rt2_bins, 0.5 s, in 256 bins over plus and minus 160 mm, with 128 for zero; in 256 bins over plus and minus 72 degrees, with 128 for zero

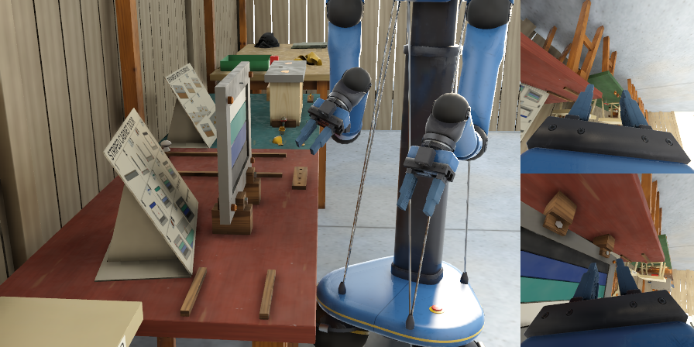R 545 -73 173, 75 -22 -62, 2 95 -31, 34. L 672 261 118, 61 -6 -79, 13 99 2, 48. Base. Camera 1797 662 555, -78 -55 -30, -57 82 -1

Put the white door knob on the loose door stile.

0 93 56 110 135 143 110 104 128 128 128 128 128 128 124 128 128 128
